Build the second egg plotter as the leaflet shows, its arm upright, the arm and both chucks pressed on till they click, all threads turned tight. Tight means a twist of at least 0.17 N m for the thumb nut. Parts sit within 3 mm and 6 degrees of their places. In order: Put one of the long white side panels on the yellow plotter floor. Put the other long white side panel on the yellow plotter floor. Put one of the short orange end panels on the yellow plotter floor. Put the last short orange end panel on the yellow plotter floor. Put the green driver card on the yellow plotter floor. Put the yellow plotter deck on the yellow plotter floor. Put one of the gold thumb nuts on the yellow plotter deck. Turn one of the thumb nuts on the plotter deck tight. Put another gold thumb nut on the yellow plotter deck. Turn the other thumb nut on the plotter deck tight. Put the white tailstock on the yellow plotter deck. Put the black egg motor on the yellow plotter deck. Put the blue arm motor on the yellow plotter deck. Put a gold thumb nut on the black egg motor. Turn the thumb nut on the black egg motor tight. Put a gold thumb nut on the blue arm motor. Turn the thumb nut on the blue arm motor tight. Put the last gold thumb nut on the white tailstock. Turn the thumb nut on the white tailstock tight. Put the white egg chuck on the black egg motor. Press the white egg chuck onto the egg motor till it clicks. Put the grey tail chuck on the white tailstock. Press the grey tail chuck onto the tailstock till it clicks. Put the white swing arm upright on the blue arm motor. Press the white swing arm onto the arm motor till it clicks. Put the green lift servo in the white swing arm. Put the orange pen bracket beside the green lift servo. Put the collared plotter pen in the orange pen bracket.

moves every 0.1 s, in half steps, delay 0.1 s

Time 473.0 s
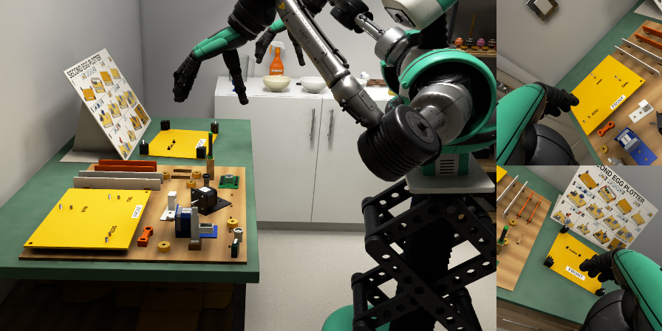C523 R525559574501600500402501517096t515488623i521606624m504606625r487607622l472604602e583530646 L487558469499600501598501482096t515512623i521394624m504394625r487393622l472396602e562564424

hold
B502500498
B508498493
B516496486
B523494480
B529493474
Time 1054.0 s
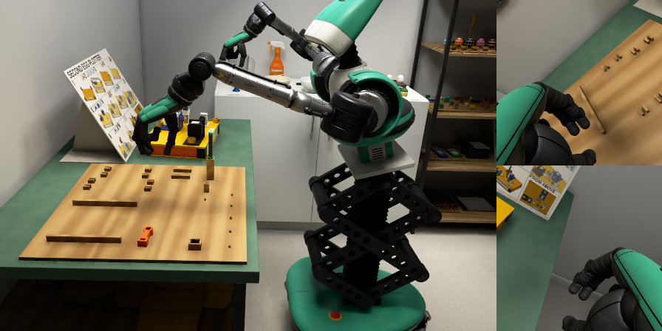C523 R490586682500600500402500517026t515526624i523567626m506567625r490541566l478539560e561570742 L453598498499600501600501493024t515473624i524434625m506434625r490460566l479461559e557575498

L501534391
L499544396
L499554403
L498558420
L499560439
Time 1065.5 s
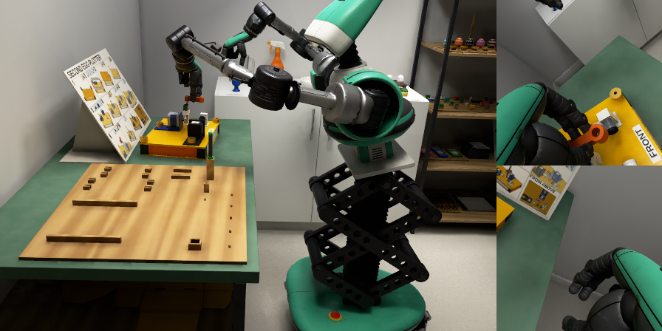C523 R490586682501600500402500517026t515526624i523567626m506567625r490541566l478539560e561569742 L462596619501600501490502401007t515465624i524443626m506443625r490457556l478458551e518571544

Lt500500501i500501500m500501500
Lt500501500i500499500m500499500
Lt500501500i500498500m500498500
Lt500502499i500497500m500497500
Li500497500m500497500
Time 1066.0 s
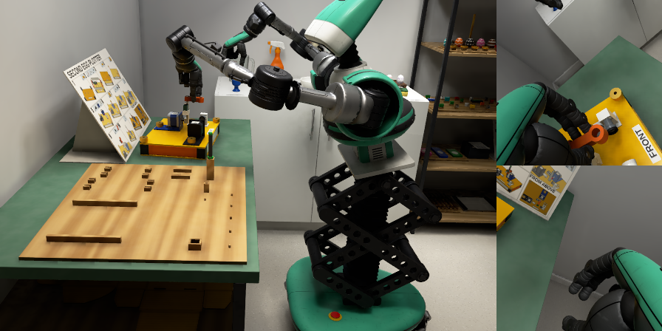C523 R490586682501600500402500517026t515526624i523567626m506567625r490541566l478539560e561569742 L462596619502600501490501401011t515468624i524442626m506441625r490457556l478458551e518571544

Lt500505500i500493500m500494500r500502504l501502503
Lt500503500l500501503
Lr500502507l500501503
Ll501503503
R500500500500498500500 L500494500l501502505
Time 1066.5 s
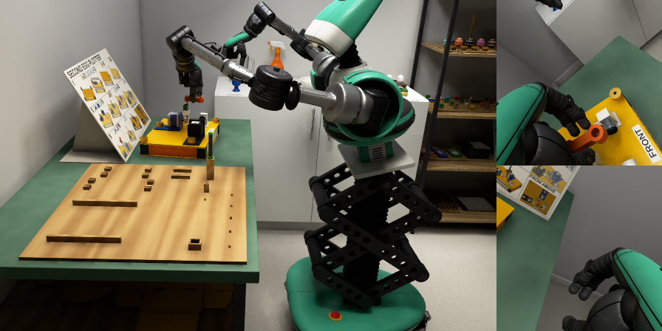C523 R490586682500600500402500517026t515526624i523567626m506567625r490541566l478539560e561569742 L462596619502600501490501401021t515471624i524434626m506435625r490459561l478459554e518571544

R500500500500494500500 L500486500r500500502
R500498500500486500500 L503472496500498500500r500500502
R500498500500476500500 L504460491500492500500r500500502l500500502
R500498500500470500500 L507456474501482502500i500501499r500500502l500500501
R503500501500470500500 L511462453500474500500e527476445
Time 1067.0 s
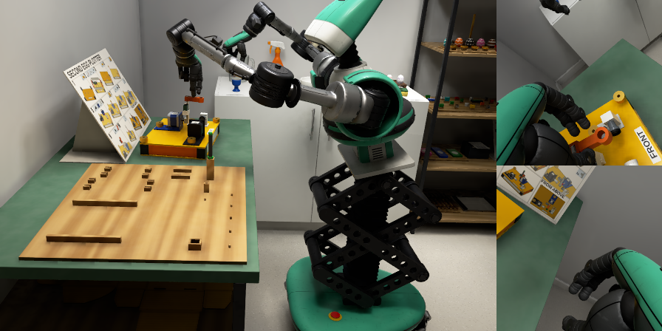C523 R490586682501600500400501506026t515526624i523567626m506567625r490541566l478539560e562571742 L462590618502600501493502400022t515471624i524434626m506435625r490459565l479461559e518569544

R502500499500474500500 L517470430500466500500i500501500e538484421
R502498499500480500500 L522476414500462500500e549488408
R500498500498488501500 L525484403500462500500
L526488396500462500500
L527494393500462500500
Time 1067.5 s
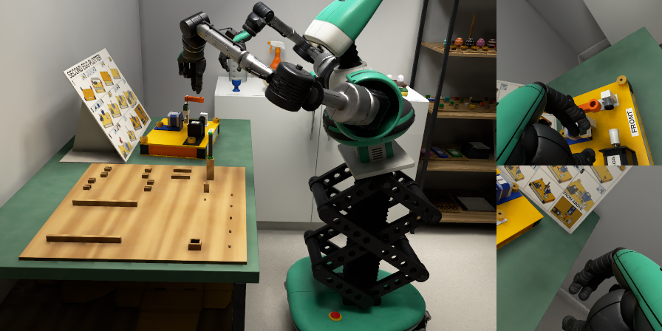C523 R490586682500600500401500488026t515526624i523567626m506567625r490541566l478539560e564573744 L467584598500600502523502403021t515471624i524435626m506435625r490459566l479461559e528565525

L528496390500462500500
L528500390499462498500e574508431
L528502390497460499500
L527506393497462499500
L528508395500462500500
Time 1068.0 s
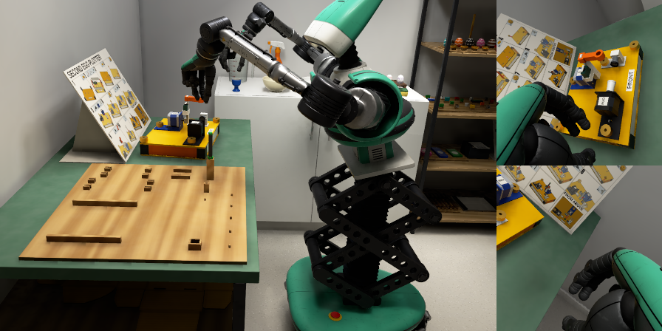C523 R490586682500600499401500488026t515526624i523567626m506567625r490541566l478539560e565574744 L473584571499600501555502416021t515471624i524435626m506435625r490459566l479461559e546569506

L527514397499462498500
L525520401497462499500
L520526415497464499500
R500500500 L518530432500466500500
L512530455500472500500
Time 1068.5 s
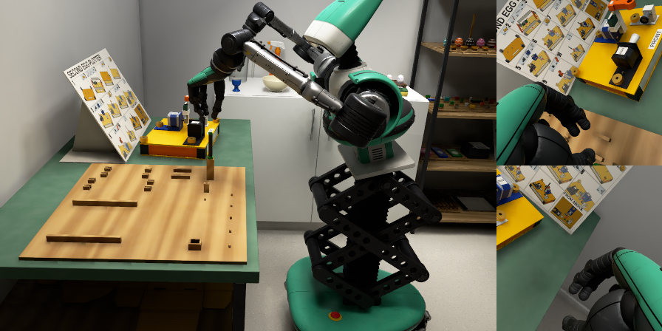C523 R490586682500600500401500488026t515526624i523567626m506567625r490541566l478539560e565574744 L479589546499600501579501439021t515471624i524435626m506435625r490459566l479461559e563576495

L507524476499482498500
L503514489497492499500
hold
hold
L500498500500500500500
hold
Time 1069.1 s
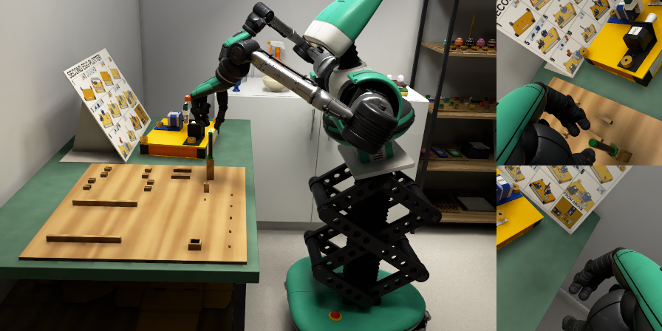C523 R490586682500600500401500488026t515526624i523567626m506567625r490541566l478539560e565574744 L480593541499600501585501448021t515471624i524435626m506435625r490459566l479461559e569579493

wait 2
L501508502
L501520502
L500532500
L500538500
L500534500
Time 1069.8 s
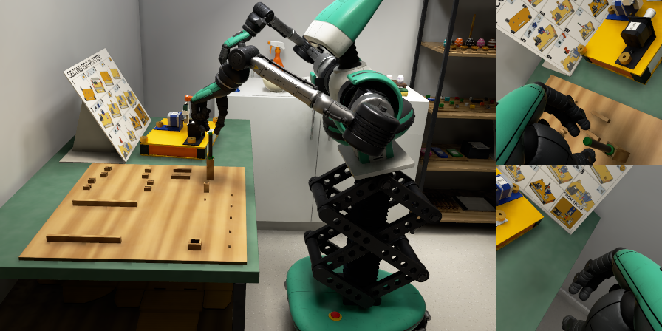C523 R490586682500600500401500488026t515526624i523567626m506567625r490541566l478539560e564574744 L480598542499600500585501448021t515471624i524435626m506435625r490459566l479461559e570580493

L500528500
L500520500
L500514500
hold
hold
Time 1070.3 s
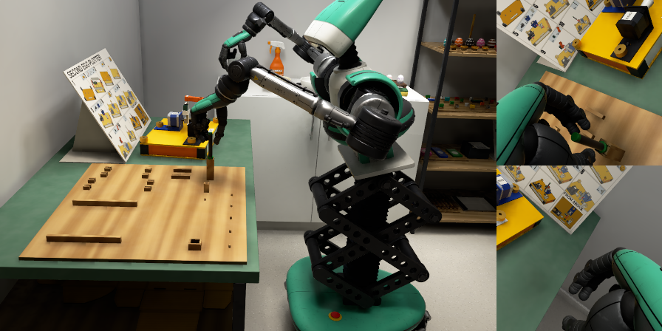C523 R490586682500600500401500488026t515526624i523567626m506567625r490541566l478539560e565574744 L480604542499600500585501448021t515471624i524435626m506435625r490459566l479461559e572582492

hold
Lt500496500i500506500m500505500
hold
Li500506500m500505500
Lt500497501i500506500m500505500
Lt500497501i500506500m500505500
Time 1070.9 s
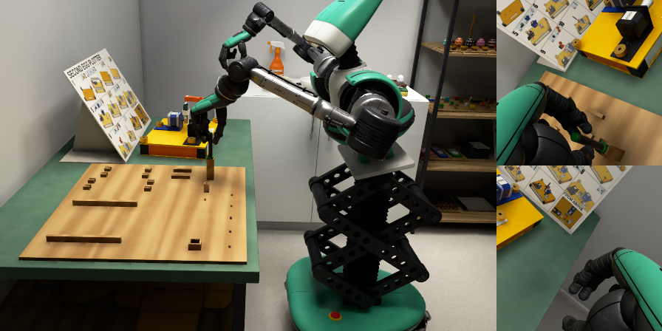C523 R490586682500600500401500488026t515526624i523567626m506567625r490541566l478539560e565574744 L480604542499600501585501448012t515468624i524442626m506440625r490459566l479461559e572582492

Lt500496500i500507499m500505500
Lt500494500m500505500
Lt500493500m500505500
Lt501496499m500501499
Lt501493497i499504499m500502498r500500499l500499499
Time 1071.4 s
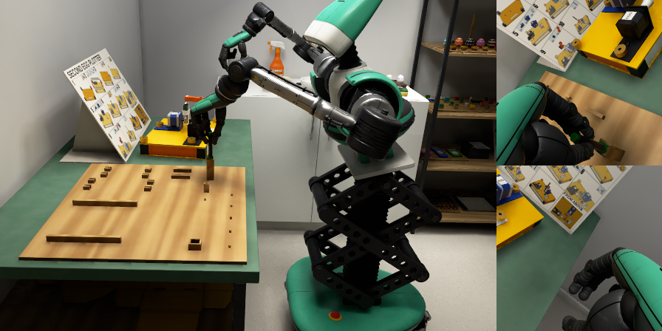C523 R490586682500600500401500488026t515526624i523567626m506567625r490541566l478539560e565574744 L480604542499600501585501448002t515464626i524448625m506446626r490459566l479461559e572582492

Lt501489495i498506498m500505496r500500497l501500497
Lt501488496l501499497
L502498499i498506498m500507497r500500497
L502492499r500500497l501499498
L500476500l500500498
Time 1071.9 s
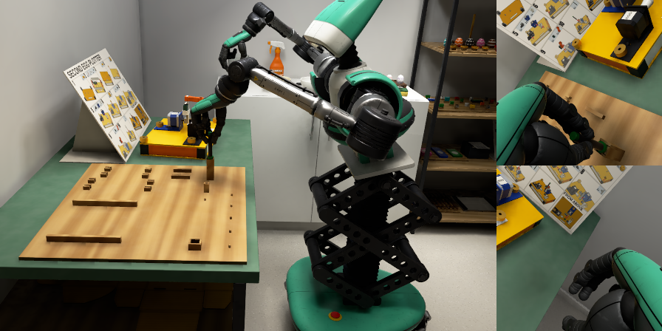C523 R490586682500600500401500488026t515526624i523567626m506567625r490541566l478539560e565574744 L480604542499600501585501448001t515463624i524449625m506446625r490459563l479460556e572582492

L500458500r500500497l500500498e488484504
L500444500e488480507
L500436500m499506497r499500497l500499498e486478507
L500444500e483482507
L500454500
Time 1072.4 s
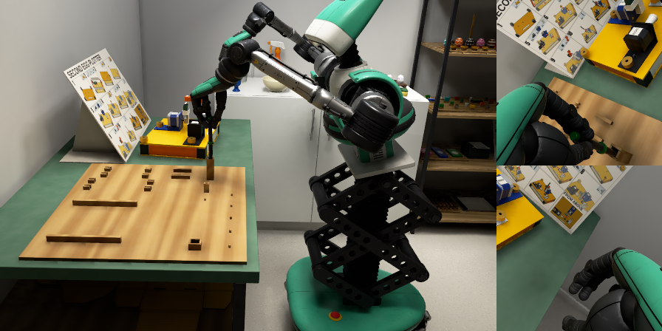C523 R490586682500600500401500488026t515526624i523567626m506567625r490541566l478539560e565573744 L480592542499600501585501448000t515463624i523449626m506446625r490460559l479460553e570578493

L500470500r500499498l500499498
hold
hold
hold
Lr500498499
hold
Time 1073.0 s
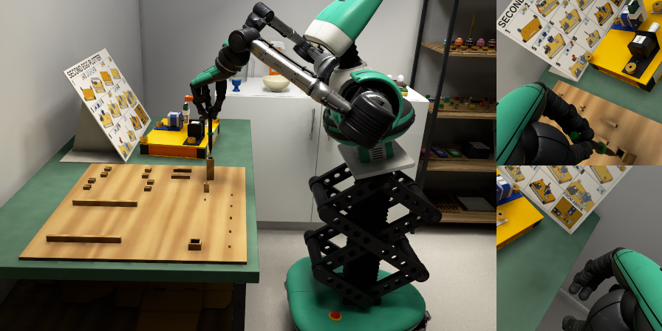C523 R490586682500600500401500488026t515526624i523567626m506567625r490541566l478539560e565573744 L480587541499600501585501448000t515463624i523449626m506446625r490458556l478458551e568576494

L501498502
L501492502
L500482504500498500500
L497466515
L496446531500496500500
L491436552500496500500
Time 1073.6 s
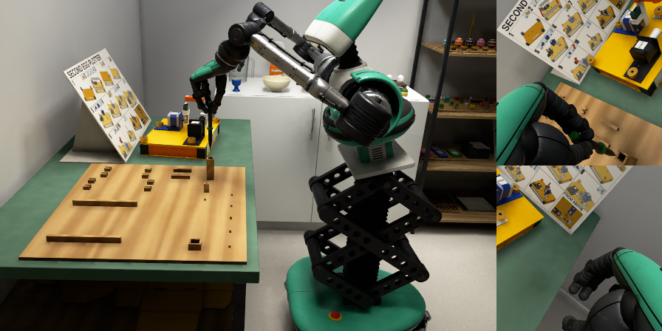C523 R490586682500600500401500488026t515526624i523567626m506567625r490541566l478539560e565573744 L480582543499600501586501449000t515463624i523449626m506446625r490457556l478458551e566575495

L487438575501494502500
L484446590501494502500e450454533
L483456600501494502500e453448539
L481464605501494502500e449450545
L480472608501494502500
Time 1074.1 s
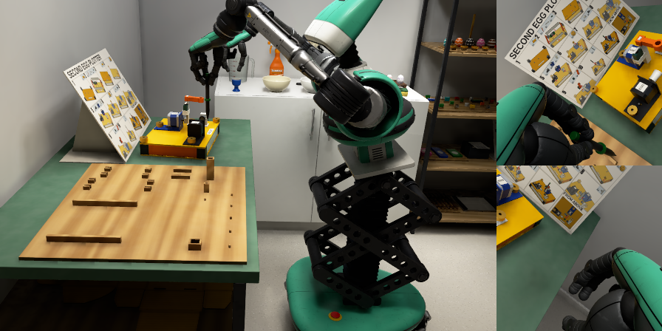C523 R490586682500600500401500488026t515526624i523567626m506567625r490541566l478539560e565573744 L477569564499600501588502453000t515463624i523449626m506446625r490457556l478458551e554565502

L480480608501494502500
L480484608501494502500
L479488611501494502500e452462564
L480490612501494502500e455462569
L481496610501494502500e459466572
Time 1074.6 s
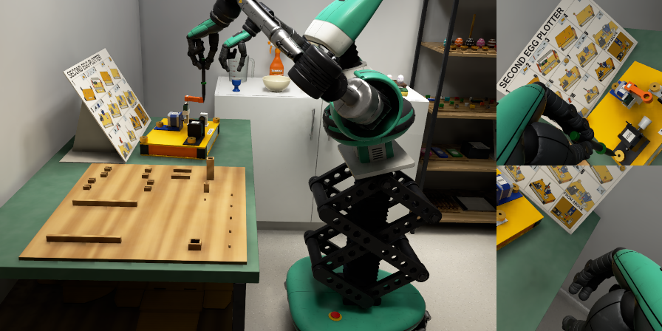C523 R490586682500600500401500488026t515526624i523567626m506567625r490541566l478539560e565573744 L472565592498600501591502458000t515463624i523449626m506446625r490457556l478458551e541555516

L482500607501494502500e463474572
L484506594501494502500e469478569
L487510582501494502500e476484558
L492510558503494501500
L496508536
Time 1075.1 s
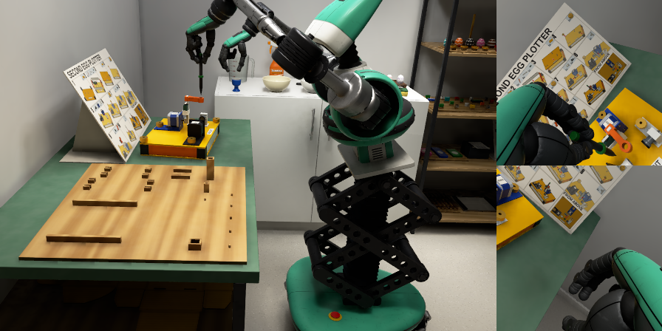C523 R490586682500600500401500488026t515526624i523567626m506567625r490541566l478539560e565573744 L468566616498600502593503463000t515463624i523449626m506446625r490457556l478458551e532548534

L499506514501498502500
L498504505
L500500500501500502500
Lt500489497
L502498499
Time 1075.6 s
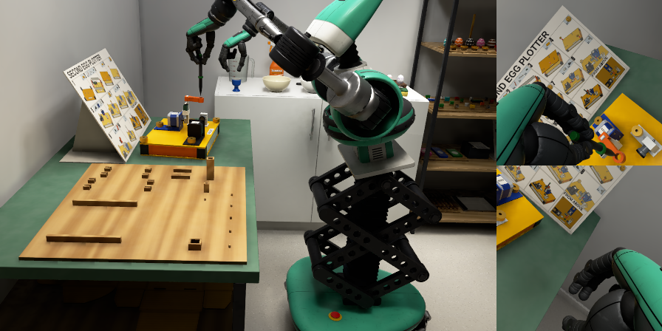C523 R490586682500600500401500488026t515526624i523567626m506567625r490541566l478539560e565573744 L467567619497600502593504464000t515463624i523449626m506446625r490457556l478458551e531547538

hold
L504502500501500502500
L506506499
L506508499500500504500
L504510500
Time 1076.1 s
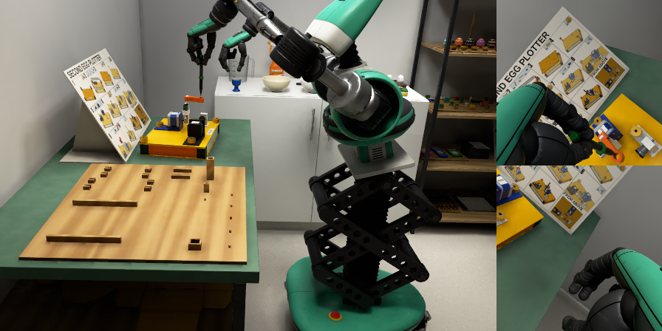C523 R490586682500600500401500488026t515526624i523567626m506567625r490541566l478539560e565573744 L468567619496600503593505464000t514463625i523449626m506446625r490457556l478458551e531547537

L503510501
L502508499
L500504500
hold
L500500500
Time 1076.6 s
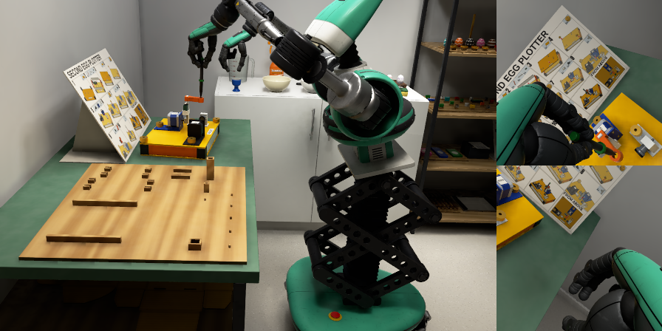C523 R490586682500600500401500488026t515526624i523567626m506567625r490541566l478539560e565573744 L468570619495600503593506464000t514463625i523449626m506446625r490457556l478458551e531548535

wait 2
L502506499
L502512499
L500522500
L499528498
L499532498
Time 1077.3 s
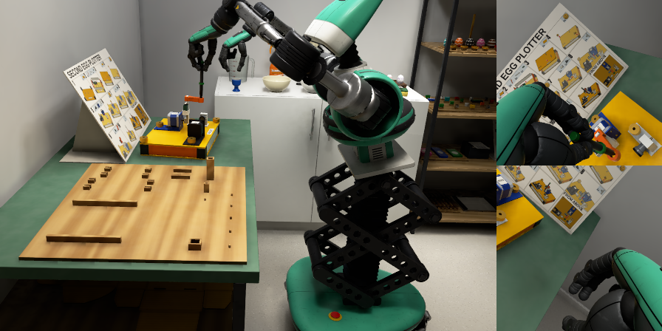C523 R490586682500600500401500488026t515526624i523567626m506567625r490541566l478539560e565573744 L468573619495600503593506464000t514463625i523449626m506446625r490457556l478458551e531549535

L500532500
L500530500e500504496
L500530500
L500524500
L500518500
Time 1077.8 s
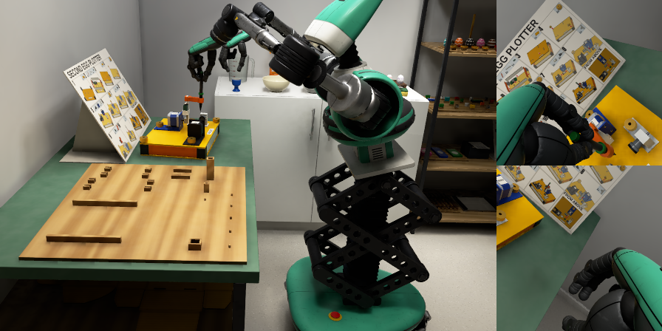C523 R490586682500600500401500488026t515526624i523567626m506567625r490541566l478539560e565573744 L468581619495600503593506464000t514463625i523449626m506446625r490457556l478458551e530551533

hold
hold
L500500500
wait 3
Lt501491497i499504498m500504498
Lt500497499i500501499m500501499
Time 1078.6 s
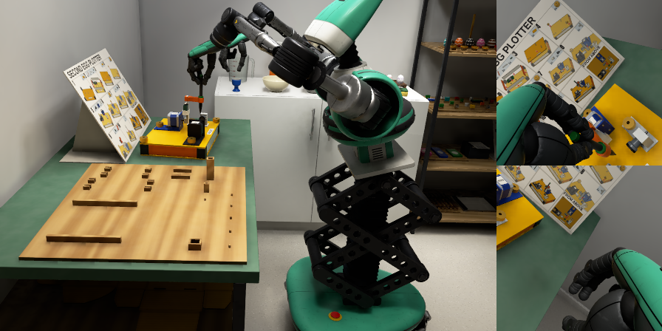C523 R490586682500600500401500488026t515526624i523567626m506567625r490541566l478539560e565573744 L468583619495600503593506464000t514463625i523449626m506446625r490457556l478458551e530552532

Lt500501500i500499500m500499500
Lt500502500i500499500m500499500
Lt500502500i500498500m500498500
Lt500502500i500498500m500498500
Lt500505500i500492500m500494500r500501501l500501501
